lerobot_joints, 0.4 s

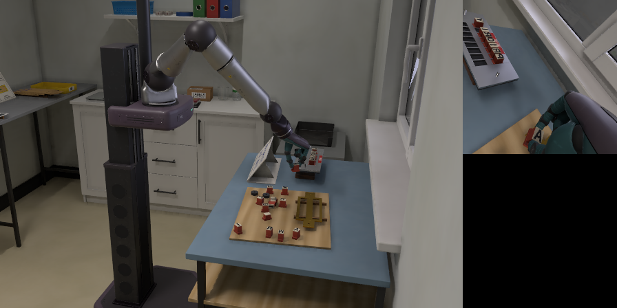R joints 42 60 39 98 -23 7 -35, 592 -29 129, -1 1 -100, 86 51 0, 6, tips 15 33 124, 15 63 125, 7 44 63, -10 42 56, -22 41 52. Torso joints 846. Base. Camera 750 -1660 750, -22 91 -34, 97 24 1
{"j1.pos": 41.8, "j2.pos": 60.4, "j3.pos": 39.2, "j4.pos": 97.6, "j5.pos": -22.8, "j6.pos": 7.2, "j7.pos": -35.1, "grip.pos": 6, "thumb_x.pos": 15.1, "thumb_y.pos": 32.7, "thumb_z.pos": 123.8, "index_x.pos": 15.3, "index_y.pos": 62.6, "index_z.pos": 124.6, "middle_x.pos": 6.6, "middle_y.pos": 44.4, "middle_z.pos": 63.1, "ring_x.pos": -10.4, "ring_y.pos": 42.1, "ring_z.pos": 56.3, "little_x.pos": -21.7, "little_y.pos": 41.5, "little_z.pos": 51.6, "t1.pos": 846.0, "forward.pos": 0.0, "left.pos": 0.0, "turn_left.pos": 0.0}

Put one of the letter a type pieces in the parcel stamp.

{"j1.pos": 3.9, "j2.pos": 50.5, "j3.pos": 10.9, "j4.pos": 101.6, "j5.pos": -0.6, "j6.pos": -7.7, "j7.pos": -13.6, "grip.pos": 0, "thumb_x.pos": 16.1, "thumb_y.pos": 44.5, "thumb_z.pos": 120.5, "index_x.pos": 17.0, "index_y.pos": 50.8, "index_z.pos": 120.7, "middle_x.pos": 6.5, "middle_y.pos": 44.4, "middle_z.pos": 63.0, "ring_x.pos": -10.6, "ring_y.pos": 42.3, "ring_z.pos": 55.9, "little_x.pos": -21.2, "little_y.pos": 41.5, "little_z.pos": 51.6, "t1.pos": 845.9, "forward.pos": 0.0, "left.pos": 0.1, "turn_left.pos": 0.0}
